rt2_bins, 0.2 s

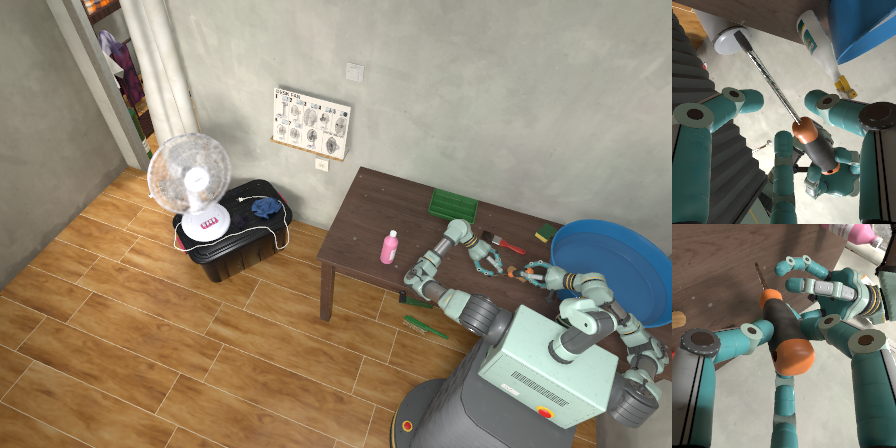R 456 117 295, 15 78 -61, 16 59 79, 26, tips 0 -18 145, 19 12 146, -18 11 146. L 465 215 219, 2 -86 -51, 100 -3 8, 40, tips 0 28 146, 24 -14 147, -24 -14 147. Base. Camera -671 314 1614, 53 32 -79, 57 -82 4

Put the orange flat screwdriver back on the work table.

0 128 128 128 128 128 128 235 128 128 128 128 128 128 128 128 128 128 125 127 129 128 128 202 128 124 128 124 131 128 132 131 128 128 128 128
